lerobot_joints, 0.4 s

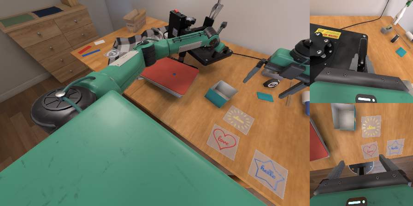R joints 99 32 -82 100 -80 101 -110, 567 -110 338, 0 0 -100, 0 -100 0, 110. L joints 77 21 -72 56 61 -41 15, 923 132 224, 74 -31 -60, -38 -92 0, 19. Torso joints 614. Camera 110 44 631, 42 34 -84, 63 -78 0
{"right_j1.pos": 99.0, "right_j2.pos": 31.5, "right_j3.pos": -81.8, "right_j4.pos": 99.5, "right_j5.pos": -80.3, "right_j6.pos": 101.4, "right_j7.pos": -110.5, "right_grip.pos": 100, "left_j1.pos": 77.1, "left_j2.pos": 21.1, "left_j3.pos": -72.3, "left_j4.pos": 55.7, "left_j5.pos": 61.0, "left_j6.pos": -41.3, "left_j7.pos": 14.5, "left_grip.pos": 18, "t1.pos": 614.3}

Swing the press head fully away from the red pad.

{"right_j1.pos": 99.0, "right_j2.pos": 31.6, "right_j3.pos": -81.8, "right_j4.pos": 99.5, "right_j5.pos": -80.3, "right_j6.pos": 101.3, "right_j7.pos": -110.5, "right_grip.pos": 100, "left_j1.pos": 78.5, "left_j2.pos": 17.5, "left_j3.pos": -74.6, "left_j4.pos": 48.3, "left_j5.pos": 52.1, "left_j6.pos": -38.3, "left_j7.pos": 26.4, "left_grip.pos": 14, "t1.pos": 614.4}
